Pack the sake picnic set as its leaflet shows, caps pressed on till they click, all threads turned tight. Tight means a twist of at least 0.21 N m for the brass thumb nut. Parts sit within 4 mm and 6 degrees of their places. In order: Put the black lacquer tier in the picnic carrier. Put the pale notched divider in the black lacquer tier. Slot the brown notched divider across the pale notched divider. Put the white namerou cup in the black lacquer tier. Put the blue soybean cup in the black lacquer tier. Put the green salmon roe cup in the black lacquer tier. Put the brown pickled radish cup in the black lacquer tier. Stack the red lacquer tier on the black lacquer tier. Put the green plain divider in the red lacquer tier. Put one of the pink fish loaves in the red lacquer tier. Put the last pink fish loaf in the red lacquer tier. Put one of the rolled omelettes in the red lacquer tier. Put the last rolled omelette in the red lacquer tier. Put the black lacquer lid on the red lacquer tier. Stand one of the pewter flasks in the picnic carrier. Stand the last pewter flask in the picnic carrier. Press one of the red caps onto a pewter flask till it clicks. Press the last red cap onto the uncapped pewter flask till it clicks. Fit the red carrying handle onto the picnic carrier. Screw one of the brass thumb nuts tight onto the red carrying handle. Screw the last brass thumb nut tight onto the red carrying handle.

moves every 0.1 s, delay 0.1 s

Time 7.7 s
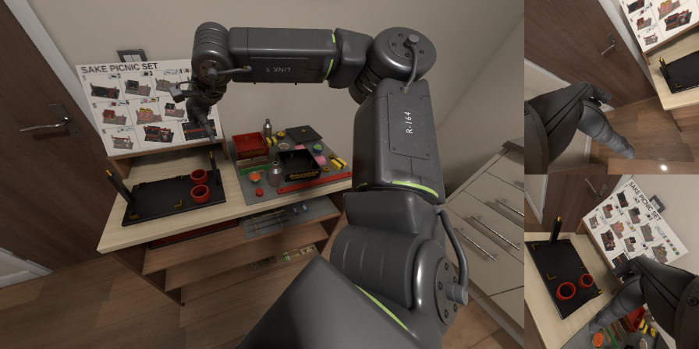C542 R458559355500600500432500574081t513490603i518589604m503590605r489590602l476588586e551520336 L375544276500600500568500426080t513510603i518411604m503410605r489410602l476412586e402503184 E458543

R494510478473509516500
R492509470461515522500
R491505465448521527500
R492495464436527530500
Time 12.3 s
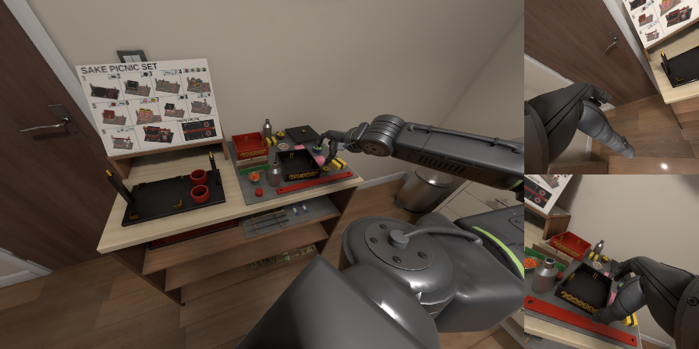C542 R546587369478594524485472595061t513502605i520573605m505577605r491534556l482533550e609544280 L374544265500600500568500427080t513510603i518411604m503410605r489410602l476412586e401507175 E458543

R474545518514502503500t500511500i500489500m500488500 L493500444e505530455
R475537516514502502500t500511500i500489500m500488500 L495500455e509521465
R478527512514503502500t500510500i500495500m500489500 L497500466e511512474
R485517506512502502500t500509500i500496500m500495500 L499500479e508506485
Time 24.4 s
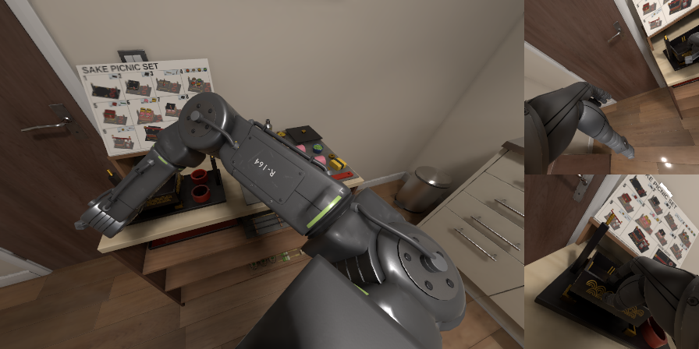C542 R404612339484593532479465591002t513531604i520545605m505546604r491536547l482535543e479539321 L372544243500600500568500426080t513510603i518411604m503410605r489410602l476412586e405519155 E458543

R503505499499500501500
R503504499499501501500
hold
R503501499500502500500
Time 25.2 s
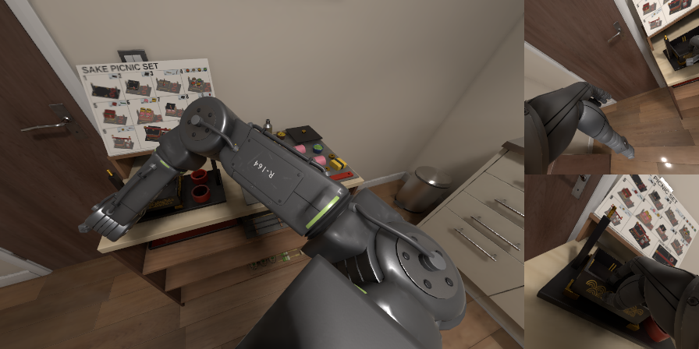C542 R405614339484593532481465592002t513532604i520545605m505547604r491536547l482535543e478540321 L372544243500600500568500426080t513510603i518411604m503410605r489410602l476412586e406519155 E458543

R502504498
hold
hold
hold
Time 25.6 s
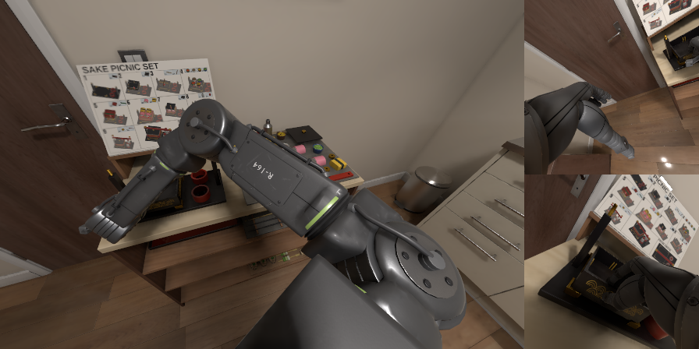C542 R405616338484593532482466592002t513532604i520545605m505547604r491536547l482535543e478541321 L372544243500600500568500426080t513510603i518411604m503410605r489410602l476412586e406519155 E458543

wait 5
R502500499t500506498i499497499m500497499
Rt500499500i500499500m500499500
Ri500501500m500501500
R501499500t500498500i500502500m500502500
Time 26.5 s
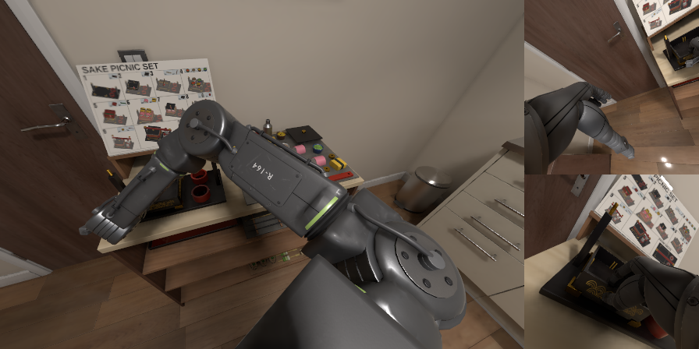C542 R405616338484594532482466592003t513531604i520546605m505547605r491536547l482535543e478541321 L372544243500600500568500426080t513510603i518411604m503410605r489410602l476412586e406519155 E458543

Rt500498500i500503500m500503500
Rt500497500i500503500m500503500
R501497500t500494500i500509500m500506500r500499503l500500502
R502494500500501500500t500497500i500505500m500503500l500499502
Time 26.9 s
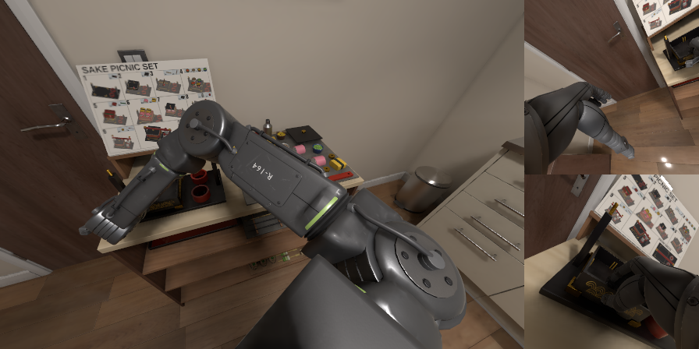C542 R405616338484594532482466592008t513528604i520548605m505550605r491536547l482535543e478541321 L372544243500600500568500426080t513510603i518411604m503410605r489410602l476412586e405519155 E458543

R503483501r500499506l501498505
R506473504r500500504l500499503
R516469516498499499500r500500502l500500502
R528472530496499498500r500500502l500500501
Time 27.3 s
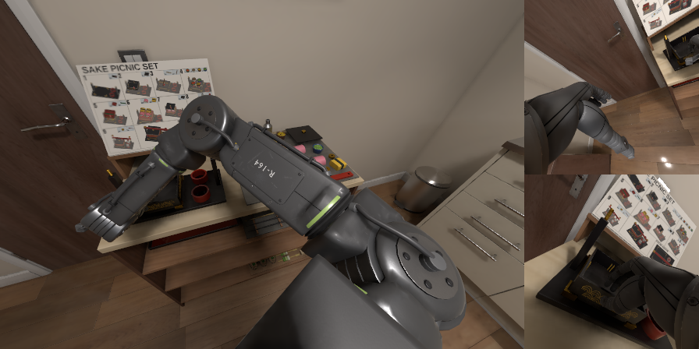C542 R406612338484594532482466592015t513525604i520553605m505553605r491534552l482533547e479539321 L372544243500600500568500426080t513510603i518411604m503410605r489410602l476412586e406519155 E458543

R537476543494498497500l501500501
R541480551494498497500t500500501m500501501l501500501e549482529
R540481556494498497500r500500502l500500501e549485526
R538482558494498497500l500500501e550494525
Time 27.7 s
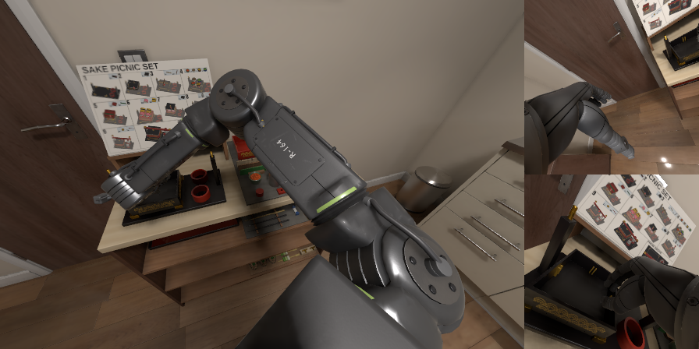C542 R416603351486596526480471594016t513525604i520553605m505553605r491534554l482533548e492532330 L372544243500600500568500426080t513510603i518411604m503410605r489410602l476412586e405519155 E458543

R537482559493498496500l500500501e550504525
R538484560493498496500r500499501e550514525
R541486558493498496500l501500501
R546490556494498497500
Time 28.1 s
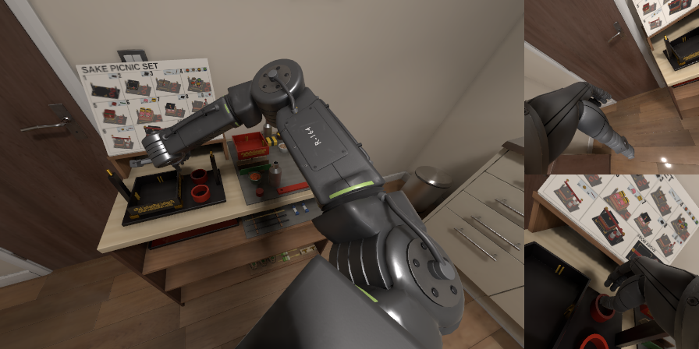C542 R428597370490598518476480595016t513525605i520553605m505554606r491534555l482533549e509531339 L372544243500600500568500426080t513510603i518411604m503410605r489410602l476412586e405519155 E458543

R551494550494498497500
R556498544495498497500e548515511
R560503539495498497500e549515508
R563508534495498497500e549515505
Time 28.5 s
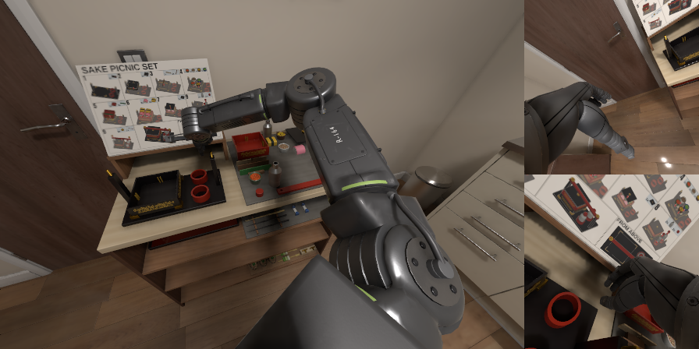C542 R444595388494599511473488596016t513525605i520553605m505554606r491533556l482533550e526535344 L372544243500600500568500426080t513510603i518411604m503410605r489410602l476412586e405520154 E458543

R565511530495499497500e547511501
R565513526496499497500e546513499
R565516523496499497500e546519497
R564518521496498498500
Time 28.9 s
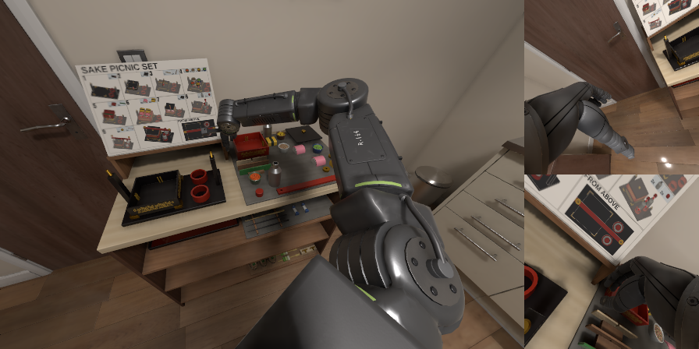C542 R465599398497600505471495596016t513525605i520553605m505554606r491533556l482533550e542540345 L371544243500600500568500426080t513510603i518411604m503410605r489410602l476412586e405519154 E458543

R560521518496499498500
R552522515
R536524510
R520524505
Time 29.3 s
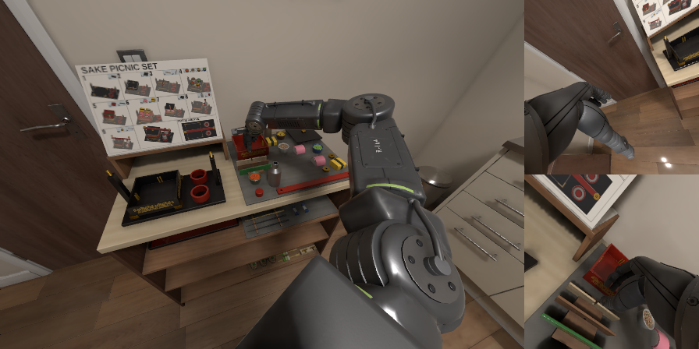C542 R485605405499600500469499595016t513525605i520553605m505554606r491533556l482533550e556546343 L371544243500600500568500426080t513510603i518411604m503410605r489410602l476412586e405519154 E458543

R508517501500500499500
hold
R501502499
hold
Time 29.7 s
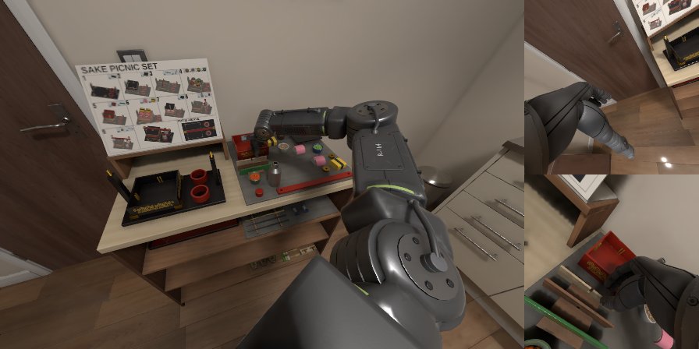C542 R491612407500600500469500595016t513525605i520553605m505554606r491533556l482533550e559549343 L371544243500600500568500426080t513510603i518411604m503410605r489410602l476412586e405519154 E458543

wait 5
R500499499
R499499499
hold
hold
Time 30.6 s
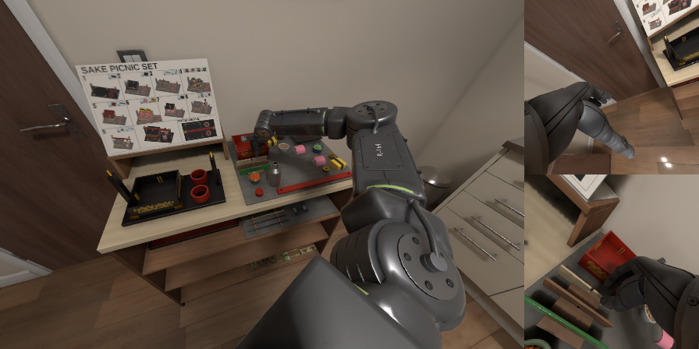C542 R490612407500600500469500595016t513525605i520553605m505554606r491533556l482533550e558549343 L371544243500600500568500426080t513510603i518411604m503410605r489410602l476412586e405519154 E458543

hold
R501508499
R500517500500499500500
R500522500
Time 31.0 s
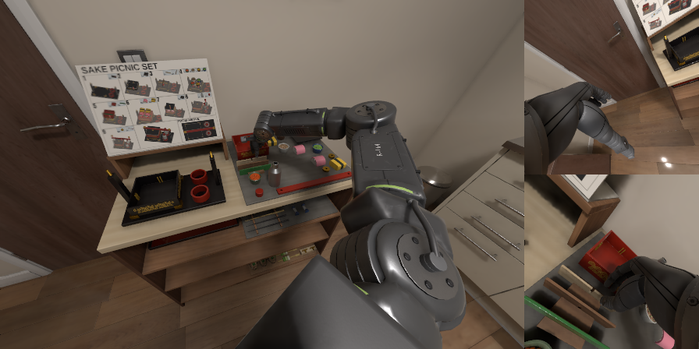C542 R490613407500600500469500595016t513525605i520553605m505554606r491533556l482533550e558549343 L371544243500600500568500426080t513510603i518411604m503410605r489410602l476412586e405519154 E458543

R500520501
R500514500
hold
hold
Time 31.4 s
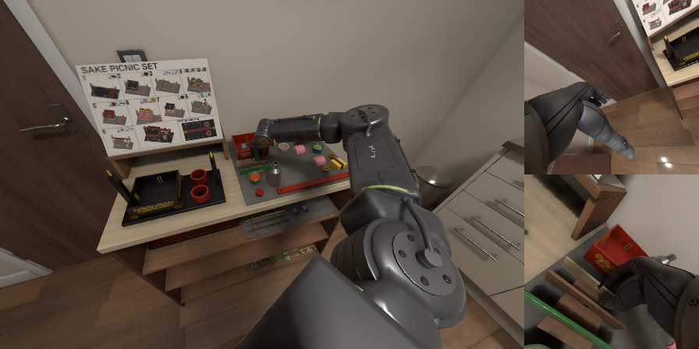C542 R490620407500600500469500595016t513525605i520553605m505554606r491533556l482533550e556552344 L371544243500600500568500426080t513510603i518411604m503410605r489410602l476412586e405519154 E458543

Rt500504500i500498500m500497500
Rt500506500i500496500m500495500
Rt500506500i500495500m500494500
R501499499t500506500i500495500m500494500
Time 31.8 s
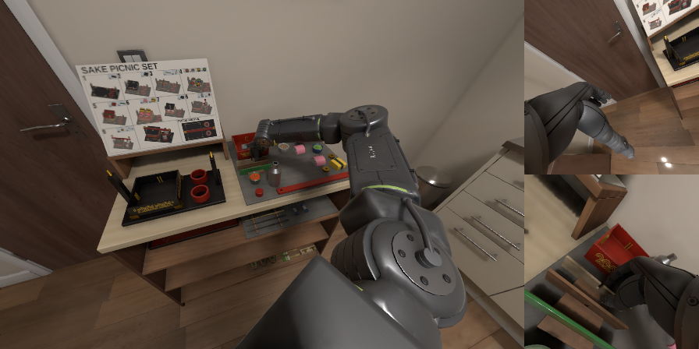C542 R490620407500600500469500595009t513529605i520551605m505550606r491533556l482533550e556552344 L371544243500600500568500426080t513510603i518411604m503410605r489410602l476412586e405519154 E458543

Rt500506500i500495500m500494500
Rt500506500i500495500m500494500
Rt500501499i500495500m500499499
Rt500507498i499498499m500497498r500500499
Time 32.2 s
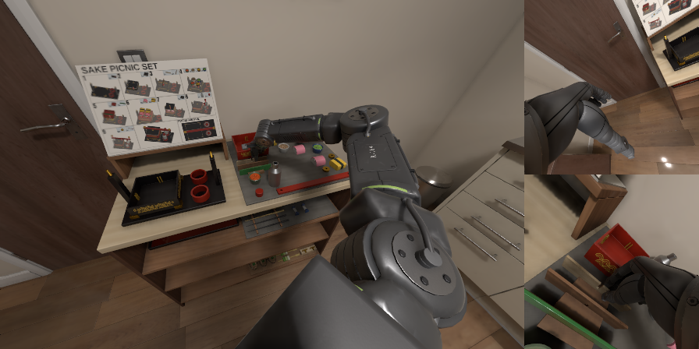C542 R490620407500600500469500595001t513532606i520546606m505546607r491533556l482533550e556552344 L371544243500600500568500426080t513510603i518411604m503410605r489410602l476412586e405519154 E458543

Rt501512496i499497498m500495497r500500498l500500498
Rr500500497
R500497499
R498487498r500500497l500500498
